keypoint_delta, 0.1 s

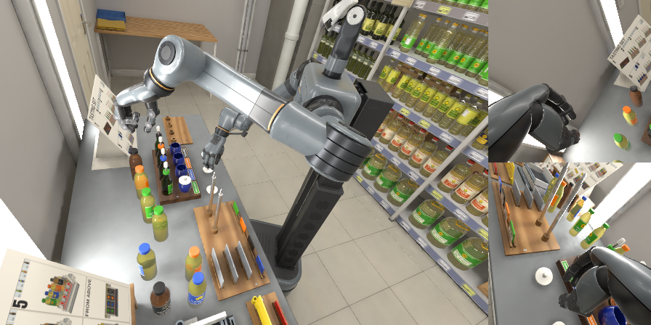R -15 703 796, 1 100 1, -53 1 -85, 22, tips 17 28 123, 25 66 124, 6 66 124, -13 40 67. L -206 360 515, -1 100 0, 100 1 -5, 18, tips 17 -30 123, 25 -64 125, 6 -64 124, -13 -40 66. Base. Camera 815, 11 64 76, 99 -17 0

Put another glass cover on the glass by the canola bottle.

R507532463493501497504500501t500500500i500500500m500500501r500500500 L499501500497499500505499499t500500500i500501500m500500500r500500500 B500500500
